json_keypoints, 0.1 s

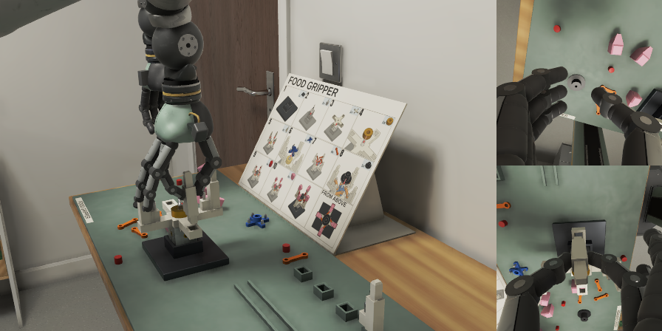R 430 -62 163, 0 0 -100, -100 -2 0, 11, tips 0 -15 144, 23 78 145, 0 14 146, -23 78 145. L 501 295 179, 0 1 -100, 27 -96 -1, 28, tips 0 24 145, 23 -22 146, 0 -22 146, -23 -21 146. Base. Camera 172 -856 479, 40 86 -32, 90 -43 -4
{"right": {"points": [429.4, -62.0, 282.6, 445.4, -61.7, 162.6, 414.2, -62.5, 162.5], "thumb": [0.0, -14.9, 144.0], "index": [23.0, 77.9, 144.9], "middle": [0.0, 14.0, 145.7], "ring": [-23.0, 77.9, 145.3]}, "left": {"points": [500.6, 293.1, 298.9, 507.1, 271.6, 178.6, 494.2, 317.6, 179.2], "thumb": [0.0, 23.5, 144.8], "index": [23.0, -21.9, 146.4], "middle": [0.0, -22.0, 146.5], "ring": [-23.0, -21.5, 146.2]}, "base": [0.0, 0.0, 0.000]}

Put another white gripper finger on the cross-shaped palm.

{"right": {"points": [430.5, -62.7, 281.8, 440.1, -62.1, 161.8, 419.6, -62.6, 161.9], "thumb": [0.0, 8.1, 132.0], "index": [23.0, 77.5, 145.1], "middle": [0.0, -21.9, 124.8], "ring": [-23.0, 77.8, 145.4]}, "left": {"points": [500.7, 293.5, 298.8, 507.2, 271.8, 178.5, 494.2, 318.1, 179.0], "thumb": [0.0, 23.4, 144.9], "index": [23.0, -21.5, 146.4], "middle": [0.0, -21.9, 146.5], "ring": [-23.0, -21.7, 146.2]}, "base": [0.0, 0.1, 0.000]}
